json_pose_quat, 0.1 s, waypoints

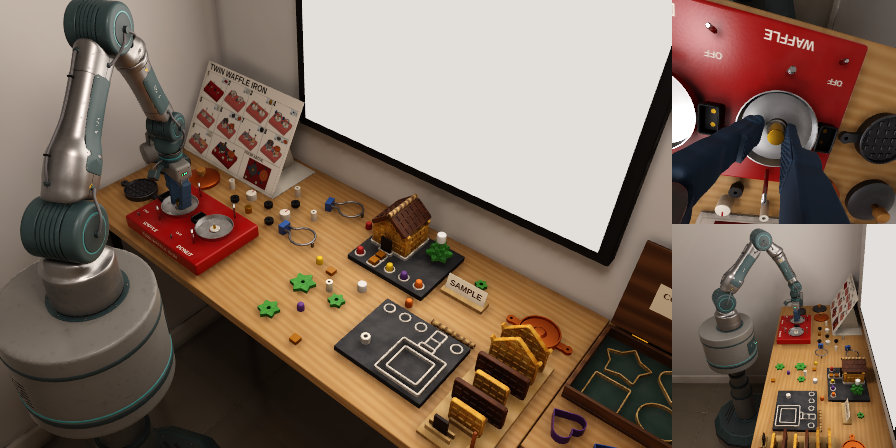R 408 289 70, 0 6 -100, -3 100 6, 26. Base. Camera -216 -1058 1139, 52 57 -63, 74 -67 0
{"arm": {"position": [0.408, 0.289, 0.070], "rotation": [0.000, -0.014, 0.999, 0.030], "gripper": 0.026}, "base": [0.000, 0.000, 0.000]}

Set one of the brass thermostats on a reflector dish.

{"arm": {"position": [0.407, 0.289, 0.090], "rotation": [-0.002, -0.010, 1.000, 0.027]}, "base": [0.001, -0.001, -0.001]}
